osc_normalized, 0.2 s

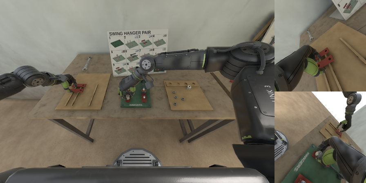R 413 54 46, 1 0 -100, -17 99 0, 14, tips 15 33 124, 23 61 125, 6 63 125, -10 43 57, -22 42 51. L 483 400 36, 3 0 -100, -100 0 -3, 21, tips 15 -21 125, 15 -72 125, 6 -43 74, -10 -40 66, -21 -39 60. Base. Head 0 50. Camera 99 2 463, 64 0 -77, 0 -100 0

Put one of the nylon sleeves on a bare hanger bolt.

[-0.001, 0.000, -0.059, 0.000, 0.000, 0.000, 1.00, 0.000, 0.000, 0.000, 0.000, 0.000, 0.000, 0.000, 0.000, 0.000, 0.000, 0.000, 0.000, 0.000, 0.000, 0.000, 0.000, 0.000, 0.000, 0.000, 0.000, 0.000, 0.56, 0.000, 0.000, 0.000, 0.000, 0.000, 0.000, 0.000, 0.000, 0.000, 0.000, 0.000, 0.000, 0.000, 0.000, 0.000, 0.000, 0.000, 0.000, 0.000, 0.000]
